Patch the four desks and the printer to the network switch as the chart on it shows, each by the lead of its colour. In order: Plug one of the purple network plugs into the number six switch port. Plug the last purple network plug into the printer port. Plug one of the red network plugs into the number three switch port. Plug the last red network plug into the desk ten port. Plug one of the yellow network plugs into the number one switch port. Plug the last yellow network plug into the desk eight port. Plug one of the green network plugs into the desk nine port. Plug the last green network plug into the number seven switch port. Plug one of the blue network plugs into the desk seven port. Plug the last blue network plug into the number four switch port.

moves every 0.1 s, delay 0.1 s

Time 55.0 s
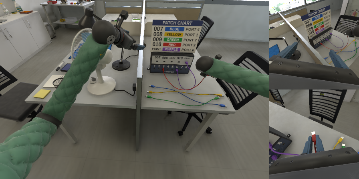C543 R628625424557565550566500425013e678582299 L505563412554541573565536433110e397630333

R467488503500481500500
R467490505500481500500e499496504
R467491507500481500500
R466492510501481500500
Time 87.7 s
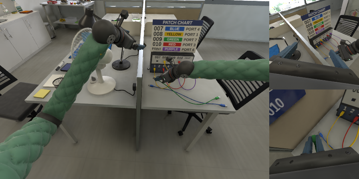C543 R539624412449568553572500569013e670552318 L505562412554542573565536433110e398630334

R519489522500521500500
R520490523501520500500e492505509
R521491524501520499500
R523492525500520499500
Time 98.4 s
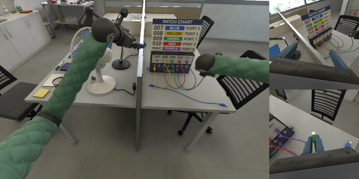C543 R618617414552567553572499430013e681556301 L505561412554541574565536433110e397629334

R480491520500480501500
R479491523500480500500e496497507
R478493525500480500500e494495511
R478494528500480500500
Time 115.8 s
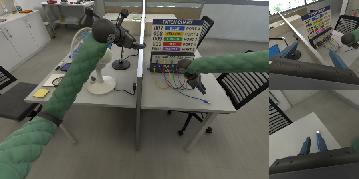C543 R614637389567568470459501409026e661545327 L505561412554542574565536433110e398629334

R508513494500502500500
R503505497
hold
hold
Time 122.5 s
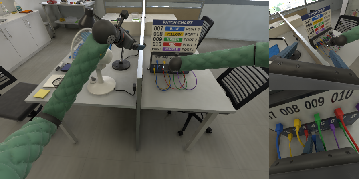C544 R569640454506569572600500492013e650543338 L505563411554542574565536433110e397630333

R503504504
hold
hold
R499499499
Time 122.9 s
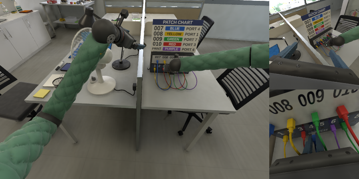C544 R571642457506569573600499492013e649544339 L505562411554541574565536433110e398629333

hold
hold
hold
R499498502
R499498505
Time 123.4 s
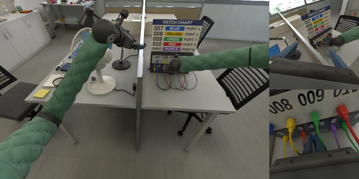C544 R571643457506569572600499492013e649544339 L505562411554541573565536433110e398629333

R499499507
R500498506
R500498505501499500500
R500498504
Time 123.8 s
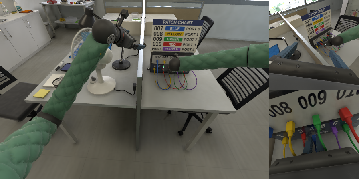C544 R571643459506569573600499492013e648545341 L505562411554541574565536433110e398629333

hold
hold
R500498502
hold
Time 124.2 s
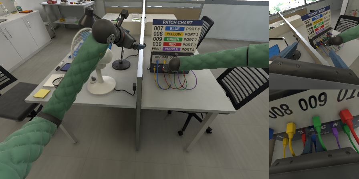C543 R571643460506568573600499493013e647545341 L505562412554541574565536433110e398629334

R500498502
R500498504
R500498508e487500510
R500498511e486500511
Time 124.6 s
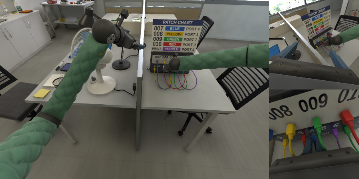C543 R571643461506568573600499493013e647545341 L505562412554541574565536433110e398629334

R500498513e488505510
R500498510e490506508 Le501500498
hold
hold
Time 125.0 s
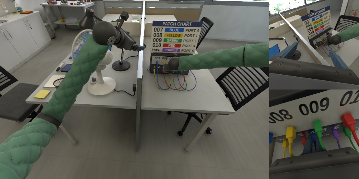C543 R571644464506570572600499493013e645545344 L505563412554541574565536433110e397630334

hold
R500498504501500500500
R500498500501500500513
hold
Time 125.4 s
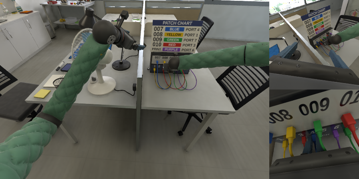C543 R571643463506570571600499493013e645545343 L505563412554542573565536433110e398630334

R499498500
hold
R499497498500500500500
hold
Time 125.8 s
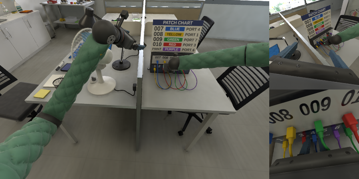C544 R571643462506569572600499493025e646545342 L505563411554542573565536433110e398630333

R500497497
R499490490
R498482482
R498472473e510489491
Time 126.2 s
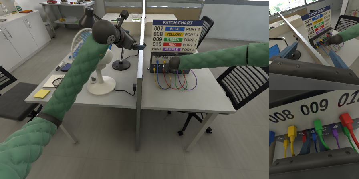C544 R571641460506569572600499493025e647544341 L505563411554542573565536433110e398630333

R498466466e515485486
R497462463e515484485
R497464461500501501534e515485484
R498466462e514487484
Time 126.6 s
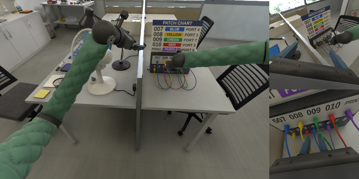C543 R570628446506569572600500493026e654538334 L505563411554541574565536433110e397630333

R500468461e517489481
R502470459e518490479
R505472457e519492477
R506474456e519495476
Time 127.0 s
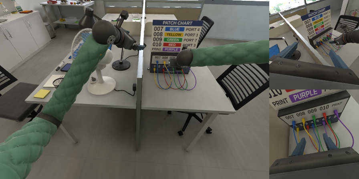C543 R571615430505569572600500492059e663532324 L505563412554541573565536433110e397630333

R507475457e519495475
R506479463e515497479
R505483470500499499500e513498482
R503488479
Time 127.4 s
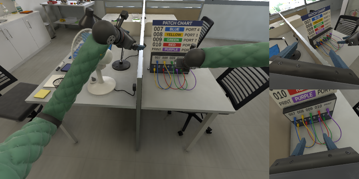C543 R573606414505569572600500492059e672530312 L505563412554541574565536433110e397630333

R502492486499500500500
R500496493
hold
R499498499
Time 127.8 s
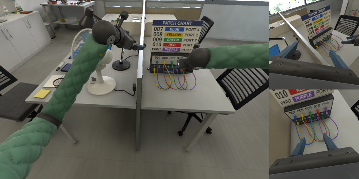C543 R574604409505569572600500493059e675529307 L505563412554541573565536433110e397630333

hold
hold
hold
hold
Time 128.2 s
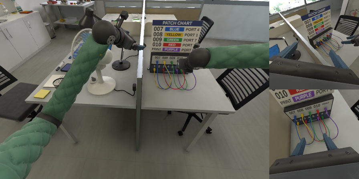C543 R574604409505570572600500493059e675529307 L505563412554541574565536433110e397630333

hold
hold
hold
hold
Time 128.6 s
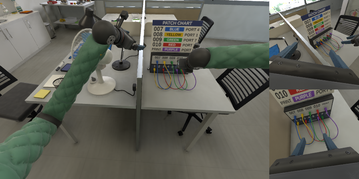C543 R574604409505570572600500493059e675529307 L505563412554541574565536433110e397630333

done
